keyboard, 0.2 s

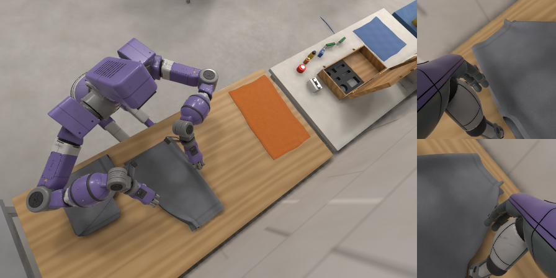R -162 970 41, -3 100 0, 84 3 -54, 70, tips 15 5 124, 21 89 125, 4 89 126, -13 90 122. L 29 960 203, 0 100 0, -56 -1 83, 70, tips 15 -4 124, 21 -89 126, 4 -89 126, -13 -89 122. Base. Camera 1868, 11 94 31, 99 -12 0

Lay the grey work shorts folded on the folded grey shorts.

R> d3 w6 e6 l1 L> a3 f8 s8
